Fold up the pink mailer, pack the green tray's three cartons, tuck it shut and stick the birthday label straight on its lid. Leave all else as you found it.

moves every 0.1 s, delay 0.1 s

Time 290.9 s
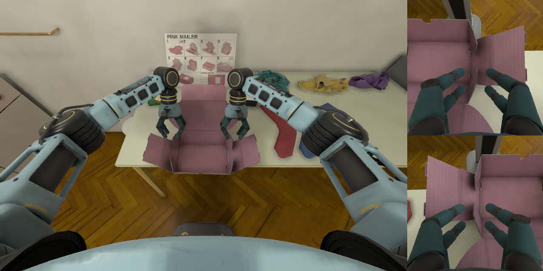C555 R532623339499591458400500501035t518474631i519526631m481526631r481474631e577571299 L468623340499591458400500502035t518526631i519475631m481474631r481526631e426569299 E500554

R498527501498501500500 L501527501
R499527500498501500500 L500528501500500500500
R499526500t500505500i500495500m500494500r500506500 L500526500502500499500t500494500i500506500m500506500r500495500
R498518499i500490500m500490500r500510500 L501518500t500490500m500510500
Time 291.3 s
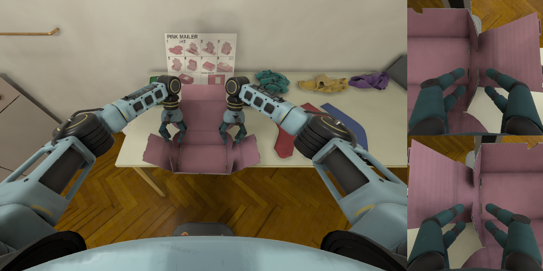C555 R531632339499590455400500502035t518474631i519526631m481526631r481474631e572574299 L468632341499590456400500502035t518526631i519475631m481474631r481526631e430572299 E500554

Ri500494500m500495500r500505500 L502509499t500495500m500505500r500495500
R497502499t500505500i500496500m500495500r500505500 L503502499t500495500i500506500m500505500r500495500
Rt500505500i500497500m500497500r500503500 L503499498501500500500m500503500r500495500
R497499499t501500500i500499500m500499500r500501500 L503499498i500503499r500497499
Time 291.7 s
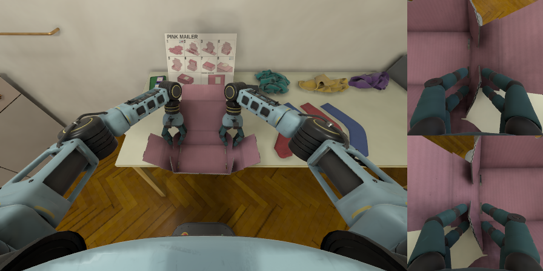C555 R530637340499589455400500502022t518481631i519519631m481519631r481482631e570575299 L469637341500590457400501502020t518518631i519481631m481481631r481520631e431574299 E500554

Rt500504499i500493498m500493498r500507498 L503499499501500500500t500493498i500510497m500510497r500490497
R497499498t500501500i500500501m500499500r500501500 L503499499t500488495i500517493m500517493r500483493
R498499499t500506499i500494498m500493498r500507498 L503499499t500491497i500514495m500514495r500487495
R497499499501500501500t500503501i500498501m500498501r500502501 Lt500490496i500514493m500515493r500486494
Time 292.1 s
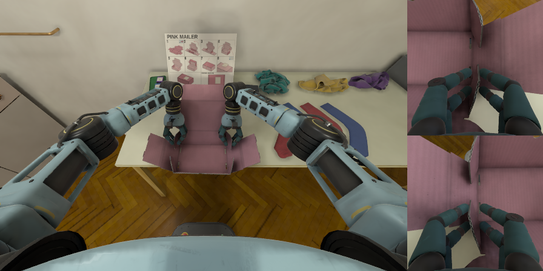C555 R529637340499589455400500502015t518484631i519515630m481515630r481486630e569575299 L470637341500591458400501502001t518510629i519493628m481491628r481509628e432574299 E500554

Rt500504501i500497501m500499501r500503501 L502499498t500492497i500512494m500513494r500489495
R498500498t500498500i500498501m500502501r500502501 L503499498
R498500498i500496501r500504501 Lr500489495
R497500498i500495500m500502500r500505500 L503499499
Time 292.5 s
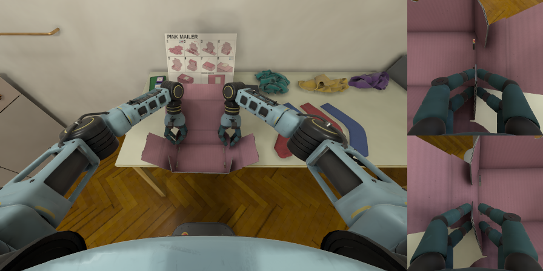C555 R529637340498590456400499502010t519485631i519512631m481514631r481489631e569575299 L471637341500591458400501502000t518508628i519494627m481493628r481507627e432574299 E500554

R497499498501500500500i500495500r500505500 L502499499501500500500r500488494
R498500495506500499500i500495500r500505500 L502500495505500500500
R499501492512500499500t500502499i500496498m500495498r500504498 L501502491510500500500
R499502488517500499500t500508497i500489494m500486495r500512494 L501502488515501500500
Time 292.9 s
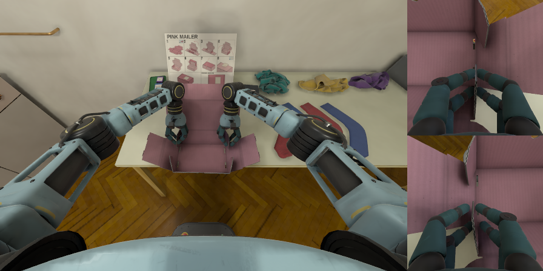C555 R528637339499591459400500502007t519483631i519507631m481516631r481493631e573576298 L472637340500592461400500502000t518508628i519494627m481493628r481507627e429575298 E500554

R499503486520500499500t500513495i500482490m500479491r500519489 L501503487518500500500e464503488
R499504486521500499500t500512495i500481489m500480491r500521488 L501503487520500499500
R499504487521500500500i500483490m500485492 L500504487521500499500m500510495
R499505488521500500500e528501487 L500505487521500499500
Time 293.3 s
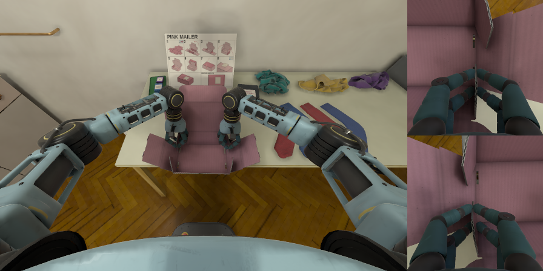C555 R528639336500598482400501503000t519489629i519503629m481508629r481494631e585578294 L472639337499598481400500502000t518508628i519494627m481494628r481508628e416576294 E500554

R499505489521499500500t500508497r500521488 L500506488521501499500
R500505489519499500500 L500506489519501499500
R500505490516498500500 L499505490517502499500
R501504493510496500500 L499503494511503499500
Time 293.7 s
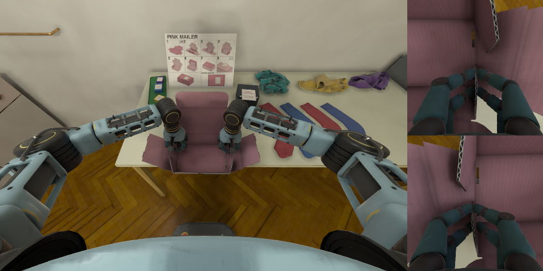C555 R527641334501600503400501502000t519489629i519503629m481508629r481494631e591578290 L472640335500600503400500502000t518508628i519494627m481494628r481508628e409577290 E500554

R501502497505495501500 L498503496505505499500t500494497r500487493
R503502499502494500500 L498502498502506500500
R503501499500494500500 L497502499500506500500t500495498i500509495m500507497r500490495
R502501499500495500500 Lt500498500i500503499m500503499r500497499
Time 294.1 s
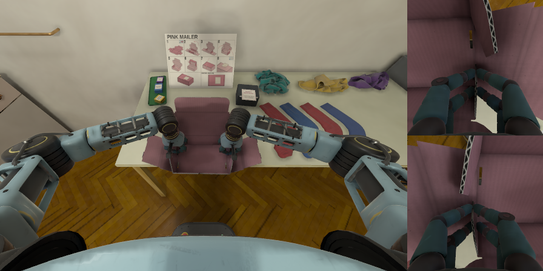C555 R528642332500599513400500497000t519489629i519503629m481508629r481494631e595579288 L471642333501599512400500508000t518508628i519494627m481493628r481508627e406577287 E500554

L499499499t500501500i500499500m500499500r500501500
L500499499500499500500t500503500i500497500m500497500r500504500
L500498499500498500500t500505500i500495500m500495500r500505500
Lt500513501i500486502m500486501r500513502
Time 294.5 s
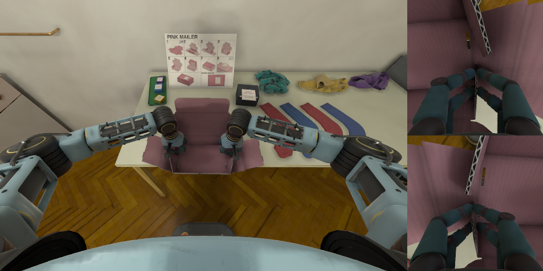C555 R528642332499599513400500494000t519489629i519503629m481508629r481494631e595579288 L471642333501599512400500510002t518511628i519492628m481491628r481510628e405577287 E500554

L500497499500498500500t500512502i500486503m500487502r500512503
L500497499500498500500m500489502
L500497499500498500500i500493502r500505502
Lm500497501r500503501
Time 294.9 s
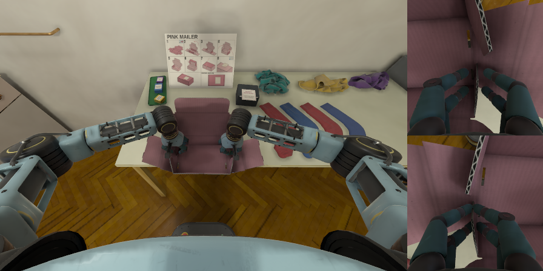C555 R528642332499599513400500494000t519489629i519503629m481508629r481494630e595579288 L471641333501599512400500507027t518523630i519479630m481479630r481521630e405577287 E500554

L500499499500499500500t500501501m500498501
hold
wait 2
L497499495499499500500t500506500i500493500m500494500r500507500
L493499491498497500500
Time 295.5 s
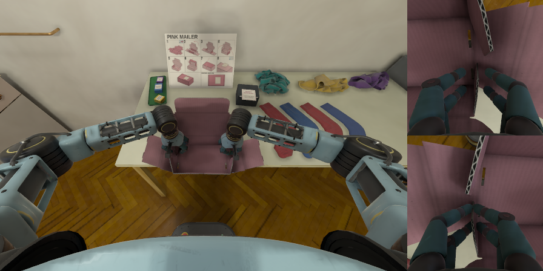C555 R528642332499599513400500494000t519489629i519503629m481508629r481494630e595579288 L471641333501599512400500506031t518524631i519477631m481476631r481523631e405577287 E500554

L490498487497496500500
L490499486496496500500t500503500
L492500483494498500500i500499500r500501500
L495501481493499501500t500494500i500506500m500506500r500494500
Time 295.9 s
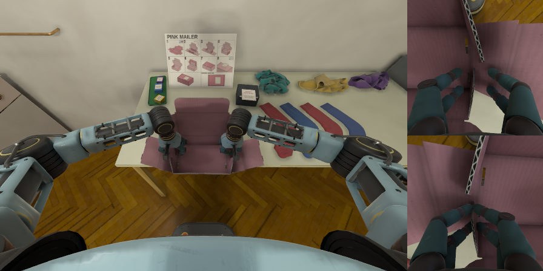C555 R528642332499599513400500494000t519489629i519503629m481508629r481494630e595579288 L468640329501600508400501502043t518530631i519470631m481471631r481530631e402577285 E500554

L498501482493499501500t500498500i500503500m500503500r500497500
L501501485495500500500t500494499i500508499m500509499r500492499
L503501491497500500500t500490497i500514496m500515496r500485496
L503500495t500495500i500504500m500505500r500496500
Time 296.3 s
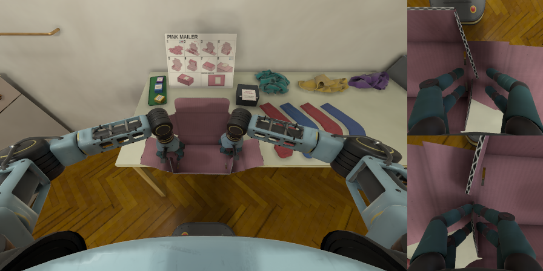C555 R528642332499599512400500494000t519489629i519503629m481508629r481494630e595579288 L467641324500600502400500501036t518526631i519474631m481474631r481526631e402577284 E500554

L504500498t500497501i500503501m500503501r500497501
L504500499t500502501i500499501m500499501r500501501
L504500499t500496499i500506499m500506499r500494499
L504499499t500495500i500504500m500504500r500496500
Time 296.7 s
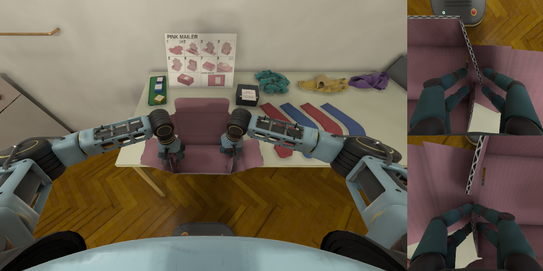C555 R528642332499599512400500494000t519489629i519503629m481508629r481494630e595579288 L468641323500600500400500501024t518521631i519480631m481481631r481520631e403578285 E500554

L503499499t500496501i500503501
L503499499t500497501i500502501m500503501r500498501
L503499499t500496500i500503501m500503501r500497501
L503500499t500494499i500504500m500504500r500496500
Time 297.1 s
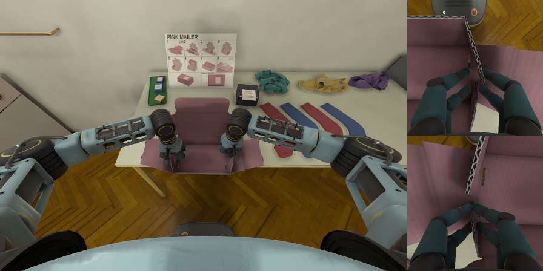C555 R528642332499599512400500494000t519489629i519503629m481508629r481494630e595579288 L469641323500600500400500501015t518516631i519484631m481486631r481515631e403578285 E500554

L503500499t500495500i500505500m500505500r500496500
L503500499t500495500i500505500m500505500r500495500
L503499499t500496500i500505500m500505500
Ri500484491r500521487 L503499499t500495500i500505500m500505500r500495500
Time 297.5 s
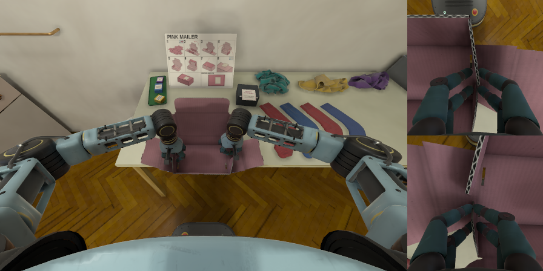C555 R528642332499599512400500494000t519489629i519503629m481508629r481494630e595579288 L470641323500600500400500501006t518511631i519489631m481490631r481512631e404578285 E500554

L503501499t500495500i500505500m500504500r500495500
L503502499t500499499i500501499m500501499r500498499
Lt500496497i500507496m500507496r500493496
L501502499t500492495i500513493m500513493r500487493
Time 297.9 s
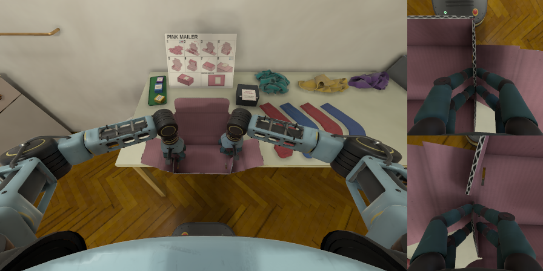C555 R528642332499599512400500494000t519489629i519503629m481508629r481494630e595579288 L471641323500600501400500501000t518508631i519491631m481493631r481509631e405578286 E500554

Lt500490495i500516492m500516492r500484492
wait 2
R499499499500501500500t500504499i500492496m500492497r500511495 Li500514493
R499498499500502500500t500499500i500499500m500499500r500499500
R498498499500502500500t500498500i500502500m500502500r500498500
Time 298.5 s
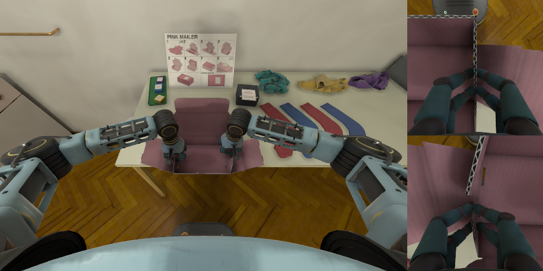C555 R528642332500599512400500494000t519489629i519504629m481508629r481494630e595579288 L472641323500600501400500501000t518507630i519493630m481494630r481508630e405579286 E500554

R498498499500502500500t500496500i500504500m500504500r500496500
R497498499500503500500t500494500i500512500m500507500r500489499
R497497499500503500500t500492501i500514501m500508501r500488500
R498497499500503500500t500496501i500511501r500491500
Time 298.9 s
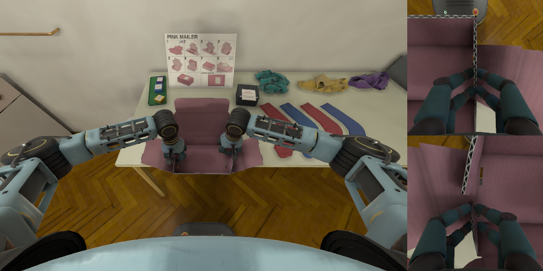C555 R528642332500599512400500497010t519484629i519510630m481513629r481487631e594579289 L472641323500600501400500501000t518507630i519493630m481494630r481508630e405579286 E500554

R499495499500503500500t500495501i500510501m500508501r500492500
R500481497t500497501r500495500
R503465495t500497501m500505501
R506452493m500503501
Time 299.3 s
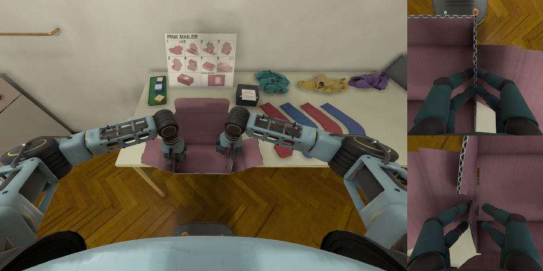C555 R527638332500599512400500500027t519478630i519521631m481521630r481478631e595577289 L472641323500600501400500501000t518507630i519493630m481494630r481508630e405579286 E500554

R511449492500500501500t500505500i500496500m500497500r500505500
R520456491500500507500t500505500m500496500r500510500
R529468491500500514500
R537480490499500520500t500504500i500496500m500496500r500504500
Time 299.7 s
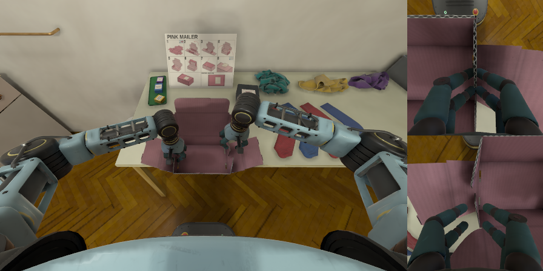C555 R532622329496599513400496500021t519482631i519519631m481519631r481483631e604572285 L472641323500600500400500501000t518507630i519493630m481494630r481508630e405579286 E500554

R542487490499500523500t500504500i500496500m500496500r500503500
R544490489500500523500t500504500i500496500m500496500
R545491489500500523500t500501500i500499500m500498500r500499500
R544491490500500523500t500505498i500491497m500492497r500509497
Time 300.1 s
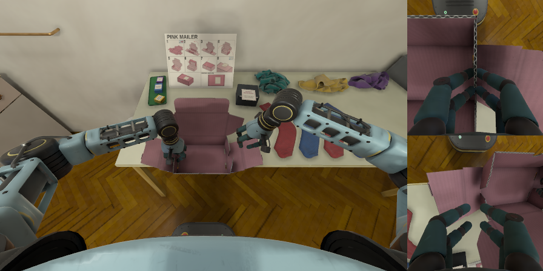C555 R545617326470595512405470500013t519486631i519515631m481515631r481487631e620566266 L471641323500600501400500501000t518507630i519493630m481494630r481508630e405579286 E500554

R543492490500500523500t500501500i500498500m500498500r500500501
R540497491500500523500t500505498i500492497m500492497r500509497
R536504493500502523500t500510496i500486494m500485494r500515493
R530514494500506522500t500499501i500502501m500502501r500497501
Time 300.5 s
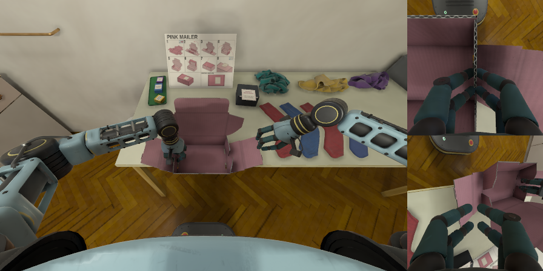C555 R557615323449585512414448500006t519488630i519511630m481511630r481490630e626559253 L471641323500600501400500501000t518507630i519493630m481494630r481508630e405579286 E500554

R526523496500510520500m500505503
R521533496500513519500
R518539497500514518500i500504502
R515543497500514518500
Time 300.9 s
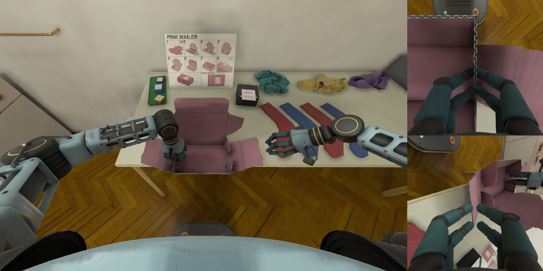C555 R566622322430570517430429508007t519488631i519511630m481511631r481489631e628555245 L471641323500600501400500501000t518507630i519493630m481494630r481508630e405579286 E500554

R510543498500513518500
R494543498502510518500
R479539499504506517500
R478527499504503511500
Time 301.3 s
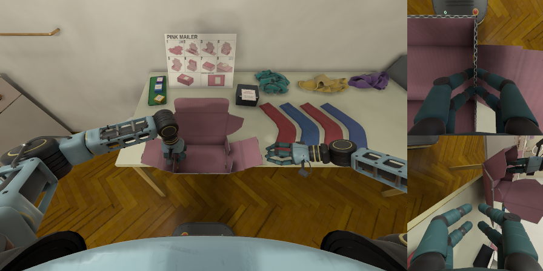C555 R568638322419551529452414517009t519487631i519513631m481512631r481487631e626565247 L471641323500600501400500501000t518507630i519493630m481494630r481508630e405579286 E500554

R486513499
R494503499501501501500
hold
hold
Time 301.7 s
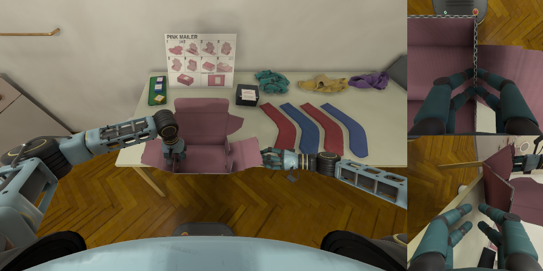C555 R564643322416544532459410515009t519487631i519513631m481512631r481487631e625569248 L471641323500600501400500501000t518507630i519493630m481494630r481508630e405579286 E500554

hold
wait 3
R498498500
hold
hold
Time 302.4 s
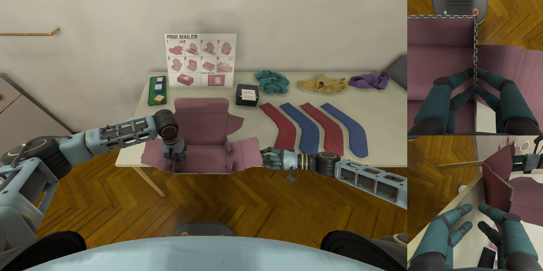C555 R563643322416544532459410515009t519487631i519513631m481512631r481487631e625569248 L471641323500600501400500501000t518507630i519493630m481494630r481508630e405579286 E500554

hold
R492492499501498502500t500494500i500506500m500506500r500494500
R485484500501495504500t500482500i500518500m500518500r500482500 L499501499501500500500
R479478501501494505500t500476500i500524500m500525500r500476500e498505500 L500502499506500500500e496497498
R477476502502493505500i500520500r500480500e497508500 L500503499513500500500
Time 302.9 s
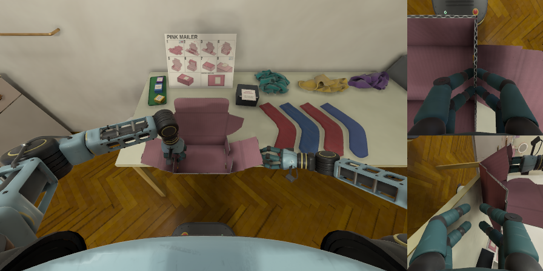C555 R561641322415542531460409514020t519482631i519518631m481517631r481482631e625569248 L471641323500600501400500501000t518507630i519493630m481494630r481508630e405579286 E500554

R475478502502491507500e494516503 L500504498518499500500
R473482504503489510500t500496500e490523508 L501505498520499499500
R471486505502487511500e486530512 L501506498520500499500
R470488506502485511500i500502500e482533516 L501507498520500499500
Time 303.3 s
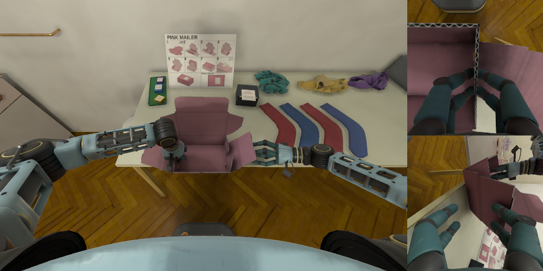C555 R552633324408533521468406507057t519463631i519536631m481537631r481463631e622576251 L472642324500598521400500500000t518507630i519493630m481494630r481508630e401579284 E500554

R468490505501485510500i500502500 L501507499519500500500
R469491505501485508500i500503500 L501507499517500500500
R478494503501489505500 L501506500516500500500
R488497502 L501506500515500499500
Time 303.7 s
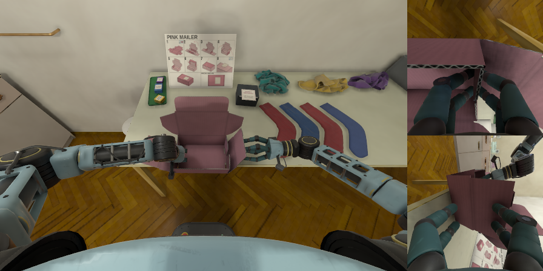C555 R542629325403522504478402501059t519462631i519537631m481538631r481463631e615585257 L472643324500591542400500501000t518507630i519493630m481494630r481508630e400581281 E500554

L501505500511500499500
hold
hold
Lt501492497
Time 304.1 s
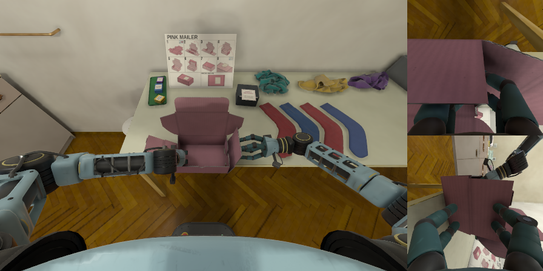C555 R540629325402521501479402500060t519462631i519538631m481538631r481463631e615585258 L473644324500586552400500501000t518507630i519493630m481494630r481508630e400583279 E500554

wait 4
R500500500
Ri500501499
hold
hold
R485499500500500501500
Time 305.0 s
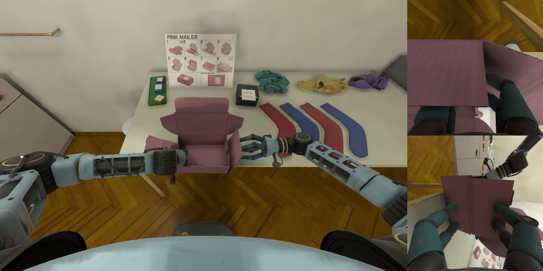C555 R540629325402521501479402500060t519462631i519539631m481538631r481463631e615585258 L473644324501585552400500501000t518507630i519493630m481494630r481508630e399583279 E500554

R472499501i500499501
R467499501500499498500
R471498500500499493500
R479498500500499486500
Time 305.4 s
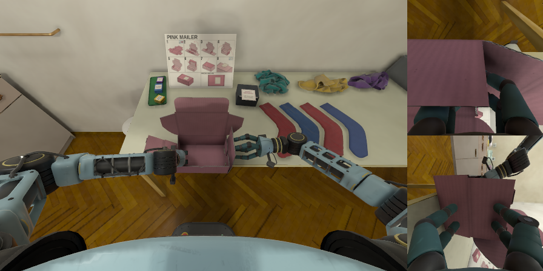C555 R532629326402521501479402500060t519462631i519539631m481538631r481463631e613587260 L473644324501585552400500501000t518507630i519493630m481494630r481508630e399583279 E500554

R485499499500500481500
R489499500500500478500
R491501499500500477500e506478514
R491501499500500476500
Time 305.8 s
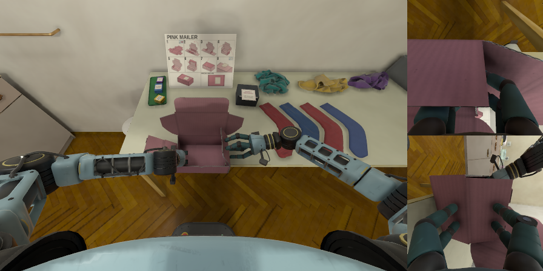C555 R527629326409542500458409500059t519462631i519538631m481538631r481462631e614582263 L473644324500585552400500501000t518507630i519493630m481494630r481508630e399583279 E500554

R491502500500500476500
R491503500500500476500
R491505500500500477500
R492507500500500476500
